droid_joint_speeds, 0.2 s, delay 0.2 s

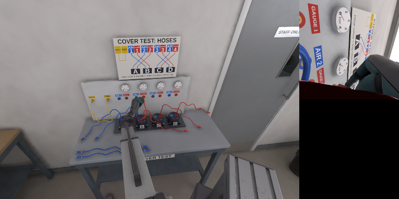R joints 49 72 125 42 69 -70, 403 -642 1102, -33 -94 -4, 27 -14 95, 0, tips 15 38 121, 16 61 122, 7 33 78, -8 29 73, -17 28 66. Torso joints 699. Base. Head -64 35. Camera -9 90 1696, 35 -74 -58, -90 -43 0

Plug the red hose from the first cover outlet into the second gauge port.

[-0.05, 0.05, 0.019, 0.33, 0.08, 0.14, 1.00, 0.000, 0.000, 0.000, 0.000, 0.000, 0.000, 0.000, 0.000, 0.000, 0.000, 0.000, 0.000, 0.000, 0.000, 0.000, 0.000, 0.000, 0.000, 0.00, 0.00, 0.00]
